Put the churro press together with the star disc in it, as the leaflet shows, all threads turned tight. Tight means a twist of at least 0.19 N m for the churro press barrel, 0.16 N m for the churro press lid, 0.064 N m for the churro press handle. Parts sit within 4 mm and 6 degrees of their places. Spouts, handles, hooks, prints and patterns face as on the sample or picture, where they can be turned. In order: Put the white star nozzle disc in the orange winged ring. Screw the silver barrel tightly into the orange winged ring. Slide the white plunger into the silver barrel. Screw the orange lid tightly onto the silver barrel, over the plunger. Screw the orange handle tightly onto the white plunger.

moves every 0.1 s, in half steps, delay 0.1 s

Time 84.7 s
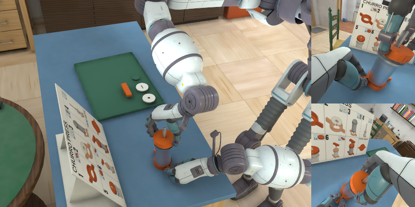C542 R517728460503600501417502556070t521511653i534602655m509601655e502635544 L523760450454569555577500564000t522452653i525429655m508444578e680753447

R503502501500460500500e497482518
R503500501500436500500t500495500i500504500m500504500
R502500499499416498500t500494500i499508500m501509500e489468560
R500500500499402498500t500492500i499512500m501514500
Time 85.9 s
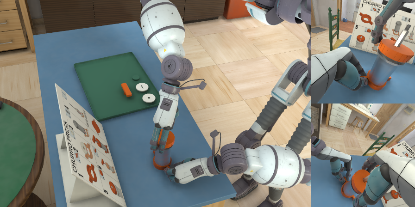C542 R518728460497600504468503405093t521501653i533615655m509615655e499621581 L523760450454569555577500564000t522452653i525429655m508444578e680753447

R499500498500442496500e514436473
R497498499499452498500
R496494498499464498500e513452471
R497500499499468498500e501496495
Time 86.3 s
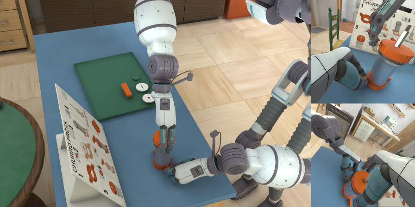C542 R518728460496600502506502400093t521501653i533615655m509615655e502609578 L523760449454569555577500564000t522452653i525429655m508444578e680752447

R496498498500468500500e489542520
R497500499502468499500e480578542
R499502503501466497500
R499504503499460498500e485594534
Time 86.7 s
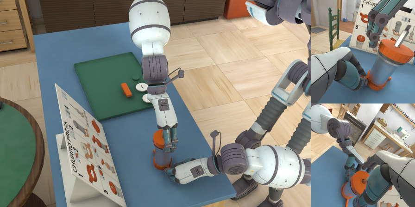C542 R517728459497600502529503404093t521501653i533615655m509615655e500615580 L523760450454569555577500564000t522452653i525429655m508444578e680753447

R500500500500450500500
R501500502500442500500
R502500499499436498500
R500502500502424499500e496550454
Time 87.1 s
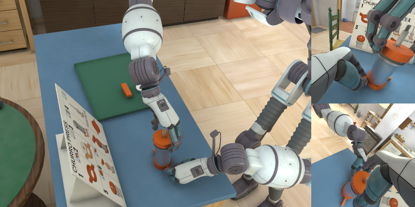C542 R517728460497600500563502422093t521501653i533615655m509615655e498632584 L523760450454569555577500564000t522452653i525429655m508444578e680753447

R499502498502410499500
R501500497502398499500e501526411
R502504499503392501500
R501500497503390501500e511504385
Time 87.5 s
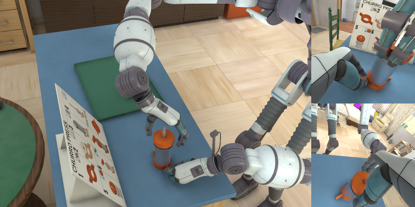C542 R517728460499600497598501479093t521501653i533615655m509615655e497642572 L523760450454569555577500564000t522452653i525429655m508444578e680753447

R499500498503390501500
R499498498504404502500e517490407
R499502498502424503500e516474421
R499500498502454503500
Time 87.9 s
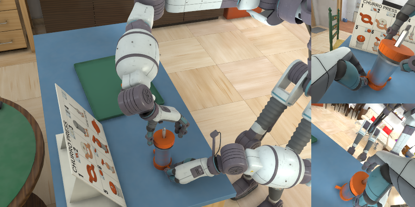C542 R518728460502600496587500550093t521501653i533615655m509615655e500643552 L523760449454569555577500564000t522452653i525429655m508444578e680753447

R497498499502480503500
R498502501
hold
Rt500501500
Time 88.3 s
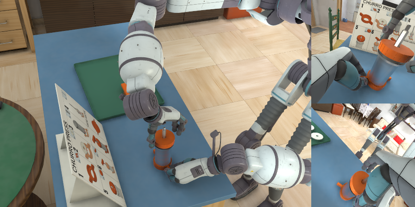C542 R517728460501600497578501562093t521501653i533615655m509615655e501640546 L523760450454569555577500564000t522452653i525429655m508444578e680753447

R499500498501502502500t500504500i500497500m500496500
R499500498501506502500t500508500i500493500m500493500
R499500498500508500500t500510500i500490500m500490500
R500500500500508500500t500511500i500489500m500489500
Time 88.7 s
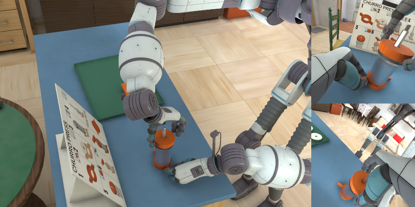C542 R517728459500600498580501560083t521506653i533610655m509610655e501640546 L523760449454569555577500564000t522452653i525429655m508444578e680753447

R500500500500506500500t500510500i500490500m500490500
R500500500500506500500t500502500i500502500m500501500
R500500500500518500500t501511500i500499500m500499499e496496514
R500500500500532500500t502521498i499494499m499494498
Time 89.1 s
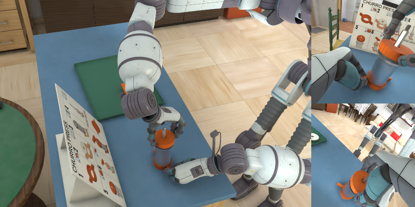C542 R517728459500600497583501555072t521511653i533604655m509604655e501641546 L523760450454569555577500564000t522452653i525429655m508444578e680753447

R500502500498552501500t502523498i499490500m499490498
R501502502498572501500t502526497i499485499m499485498e487502565
R499502503497590499500i499484499m500485498
R500502500497600499500e488494598
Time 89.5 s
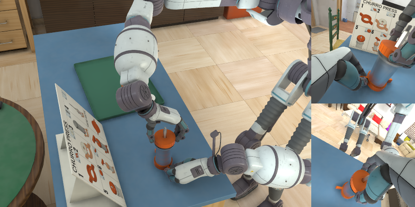C542 R517728459498600498599502515068t522514653i533603655m509603654e499641555 L523760449454569555577500564000t521452653i525429655m508444578e680753447

R498504501497604499500t501527496e491486603
R497504499496606500500i499486499e496474595
R499504498496598500500
R499504498496584500500e503458561
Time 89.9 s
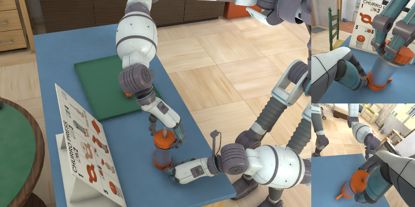C542 R517728459496600500582503443068t521514653i534602655m509602654e497637574 L523760450454569555577500564000t521452653i525429655m508444578e680753447

R499504498496574500500
R499502498496560500500e507438517
R499504498497546502500
R499504498498538501500
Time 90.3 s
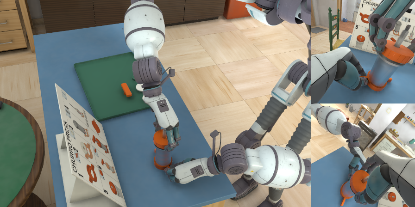C542 R517728459496600500544502410068t521513653i534602655m509602654e498626583 L523760450454569555577500564000t522452653i525429655m508444578e680753447

R499504498498536501500
R499504498498536501500e512442477
R499502498498536501500e507468489
R502504499498536501500e498512508
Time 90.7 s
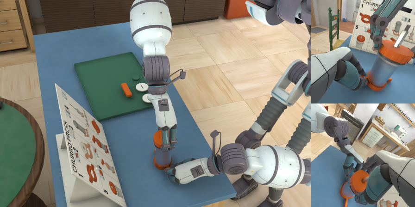C542 R517728459496600502519502402068t521513653i534601655m509601654e501613579 L523760449454569555577500564000t522452653i525429655m508444578e680753447

R500504500498540501500t503528497i498488499e489554532
R497504499498542501500e485582541 Le498502501
R496504500499542503500t505529497m500488498
R497504499498544504500
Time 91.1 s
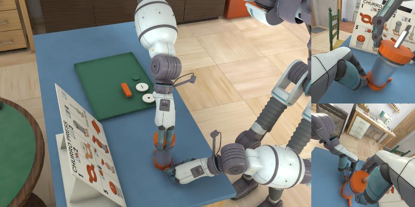C542 R517728459497600503490503401068t520513653i534601655m509601654e499620584 L523760449454569555577500564000t521452653i525429655m508444578e680753447

R498504497498558504500
R496504498498576504500
R496504498498588504500e494542455
R499504498498598504500e496530426
